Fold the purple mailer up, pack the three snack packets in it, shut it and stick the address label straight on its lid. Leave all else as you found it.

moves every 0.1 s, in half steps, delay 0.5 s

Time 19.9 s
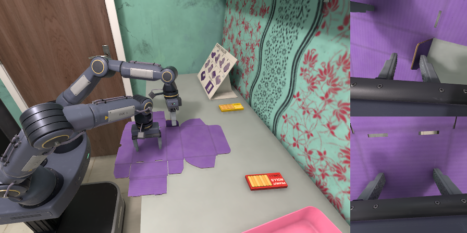C536 R465653401500600500401500490091e419570342 L493641430503598480485521597042e414577460

L496468514498498498500
L494436530498496498500
L490424544500494498500
L488430554504494496500
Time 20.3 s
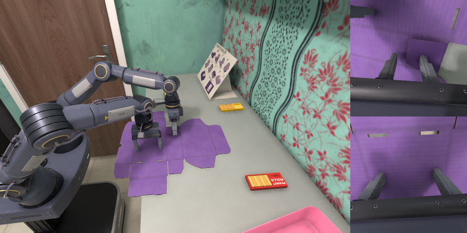C536 R465653401500600500401500490091e419570342 L494650425502598480490520597042e418582457

L484442566506500490500
L482454568508506486500
L486474544506506490500
L494490516
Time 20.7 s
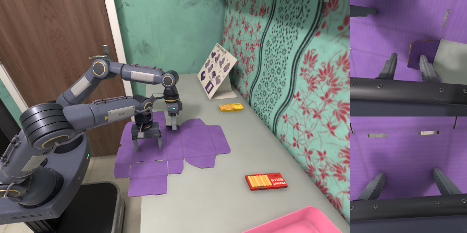C536 R465653401500600500401500490091e419570342 L493642429503598479489521597042e416579459

hold
hold
hold
R500500500500502502500 L464502494504502492480
